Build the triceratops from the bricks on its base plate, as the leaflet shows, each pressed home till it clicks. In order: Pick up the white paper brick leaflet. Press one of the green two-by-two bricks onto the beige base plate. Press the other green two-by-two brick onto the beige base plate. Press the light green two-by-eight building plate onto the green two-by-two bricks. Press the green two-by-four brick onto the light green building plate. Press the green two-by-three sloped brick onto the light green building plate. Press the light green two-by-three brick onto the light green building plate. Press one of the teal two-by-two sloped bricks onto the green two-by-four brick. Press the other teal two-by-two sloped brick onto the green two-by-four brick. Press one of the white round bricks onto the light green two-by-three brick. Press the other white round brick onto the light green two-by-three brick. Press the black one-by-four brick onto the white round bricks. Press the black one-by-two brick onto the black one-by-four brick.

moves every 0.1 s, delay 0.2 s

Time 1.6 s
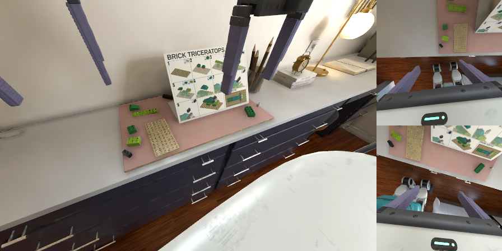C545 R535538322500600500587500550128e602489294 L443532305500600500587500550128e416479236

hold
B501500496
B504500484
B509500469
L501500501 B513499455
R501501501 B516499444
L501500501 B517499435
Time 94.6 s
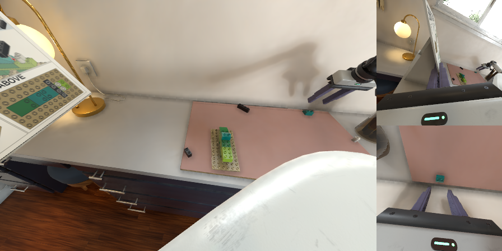C545 R654589378507590543402499518054e628539278 L398515246530522593585450485003e407545131

Re500503498
R499500501
hold
hold
hold
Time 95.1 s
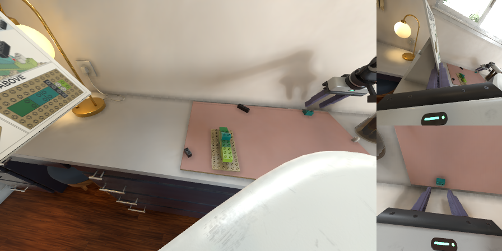C545 R654595379508590543402500518054e628541278 L398515246530522593585450485003e407545131

hold
R499511500500501500500
R499523500
R500524499
R500519499500500500460
R500511500500500500460
R500504500500500500460
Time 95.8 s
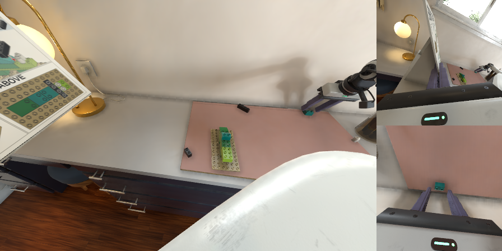C545 R654603379508590543402500519054e628541277 L397515246530522593585450485003e407545131

hold
R500500500500500500460
R500500500500500500469
R500498500
R500487500
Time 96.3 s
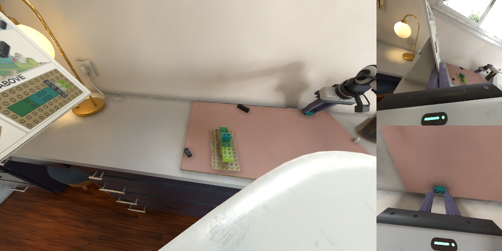C545 R654606379508590543402500519031e628541277 L398515246530522593585450485003e407545131

R500476500
R500469500
R500468500
R500468500
R497469499500498500500e499500505
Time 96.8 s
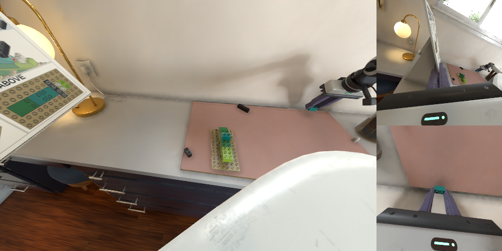C545 R654596379508590543402500519031e628540277 L398515246530522593585450485003e407545131

R484477494500489500500e501504496
R470487488500479500500
R459494483500471500500
R452498480500465501500
R450501479499464501500e502506490
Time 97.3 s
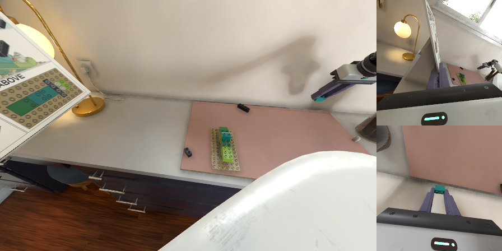C545 R647582376501590544400501502031e629540276 L397515246530522593585450485003e407545131

R449501478499464501500e501506494
R449501477499463501500e500505497
R450501476499463501500e499505500
R450501476499464501500 Le499501501
R451501476499464501500
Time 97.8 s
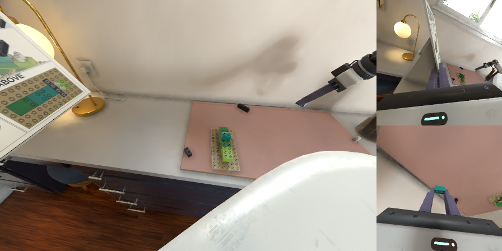C545 R620582365474590535420501440031e630543269 L397515246530522593585450485003e407545131

R451500476500463501500
R452500476500463501500
R453500475499464501500e497497516
R454500475499464500500e495499520
R454500475499464500500
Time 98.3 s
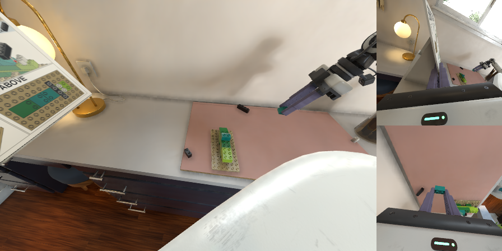C545 R593583352458590511477501403031e629543273 L398516246530522593585450485003e408545131

R455500475499465501500
R456501475499465501500
R457500476500464501500
R457499477500465500500
R458500477500465500500
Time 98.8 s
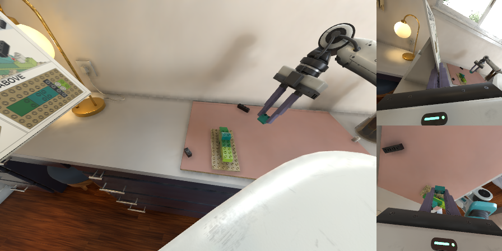C545 R568582338461590481544500410031e625540285 L398515246530522593585450485003e407545131

R458500477500465501500
R459500478500465501500
R463500480500466500500
R468502483499469500500e469490532
R477507488499481501500
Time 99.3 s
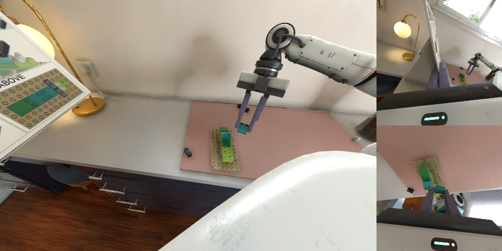C545 R547582327479590462588500452031e614535305 L398515246530522593585450485003e407545131

R487510494500492501500
R495508498
hold
R500500500
hold
